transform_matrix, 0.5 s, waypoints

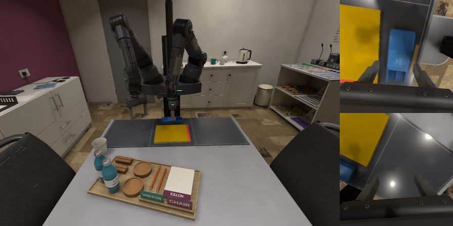R 450 -202 132, 0 0 -100, 58 -82 0, 80. L 338 2 61, 1 0 -100, -100 -4 -1, 76. Base. Camera 1301 -1 581, -89 -1 -46, 0 100 -3
right matrix: 0.818 0.575 -0.003 0.450 0.575 -0.818 0.000 -0.202 -0.003 -0.002 -1.000 0.132; gripper: 0.080
left matrix: 0.041 -0.999 0.007 0.338 -0.999 -0.041 0.003 0.002 -0.003 -0.007 -1.000 0.061; gripper: 0.076
base: 0.000 0.000 0.000

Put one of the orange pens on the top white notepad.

right matrix: 0.818 0.575 -0.004 0.450 0.575 -0.818 -0.002 -0.202 -0.004 -0.001 -1.000 0.132
left matrix: 0.574 -0.819 -0.001 0.427 -0.819 -0.574 -0.006 0.069 0.004 0.004 -1.000 0.133
base: 0.000 0.000 -0.001
